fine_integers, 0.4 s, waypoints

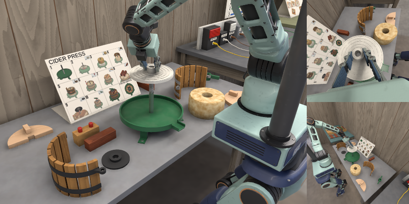R 455 85 280, 33 -56 -76, -86 -51 0, 38. Base. Camera -253 772 671, 62 -61 -49, -70 -71 1
45520,8498,27972,23153,-13290,8505,3801,0,0,0

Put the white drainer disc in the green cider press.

45548,8525,15376,23180,-13363,8487,36,-15,-23,-1
